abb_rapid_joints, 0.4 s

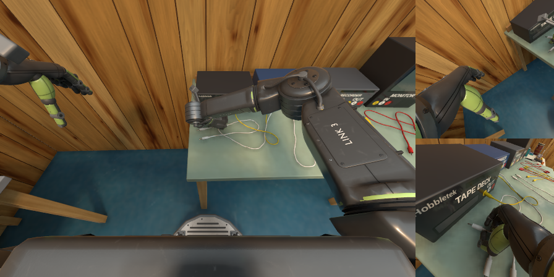R joints 92 1 -119 80 -117 89 -12, 557 -31 820, 39 12 -91, 27 -96 -1, 7, tips 18 31 106, 18 63 108, 6 43 74, -10 40 66, -22 39 59. L joints 101 85 -67 127 86 -89 42, 381 342 1077, 0 0 -100, -100 0 0, 96, tips 15 12 123, 21 -106 124, 4 -106 125, -13 -107 122, -28 -104 102. Torso joints 367. Base. Head 0 54. Camera 96 2 1326, 59 0 -81, 0 -100 0
T_ROB_R: MoveAbsJ [92.2,1.1,-118.6,80.0,-117.2,88.9,-11.8], vmax, fine, tool0;
T_ROB_R: g_MoveTo 6.7;
T_ROB_R: Set_thumb [17.9,31.2,106.0];
T_ROB_R: Set_index [17.9,62.5,107.9];
T_ROB_R: Set_middle [6.5,43.2,73.9];
T_ROB_R: Set_ring [-10.0,40.4,66.2];
T_ROB_R: Set_little [-21.6,39.2,59.4];
T_ROB_L: MoveAbsJ [100.6,85.1,-67.1,127.2,85.7,-88.5,41.6], vmax, fine, tool0;
T_ROB_L: g_MoveTo 96.0;
T_ROB_L: Set_thumb [15.0,12.0,123.1];
T_ROB_L: Set_index [21.1,-105.7,124.2];
T_ROB_L: Set_middle [4.0,-106.2,125.3];
T_ROB_L: Set_ring [-12.6,-106.9,121.5];
T_ROB_L: Set_little [-28.1,-104.4,102.2];
Set_torso [366.9];
Set_base [0.0,0.0,0.0];
Set_head [0.0,53.9];

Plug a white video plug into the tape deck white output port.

T_ROB_R: MoveAbsJ [91.4,0.6,-119.0,79.0,-117.7,88.4,-11.6], vmax, fine, tool0;
T_ROB_R: g_MoveTo 6.8;
T_ROB_R: Set_thumb [18.0,31.0,106.0];
T_ROB_R: Set_index [17.9,62.3,107.9];
T_ROB_R: Set_middle [6.4,43.3,74.1];
T_ROB_R: Set_ring [-10.0,39.8,65.9];
T_ROB_R: Set_little [-21.0,38.9,58.6];
T_ROB_L: MoveAbsJ [100.6,85.0,-67.2,127.1,85.7,-88.5,41.5], vmax, fine, tool0;
Set_base [0.1,0.0,0.0];
Set_head [-0.1,53.9];
